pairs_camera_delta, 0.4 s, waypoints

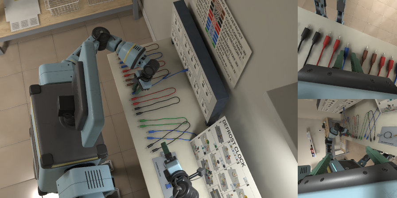R 83 225 1256, -22 -50 84, 39 74 54, 110. L -76 -49 1793, -44 56 70, -43 -82 39, 23. Base. Camera 1623, -2 -42 -91

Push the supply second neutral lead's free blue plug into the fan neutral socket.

R: position x=+0 y=+0 z=+0 | L: position x=+0 y=+2 z=+5 rotation rx=+0.0 ry=+0.1 rz=-0.1 | base forward=+0 left=+0 turn_left=+0.0
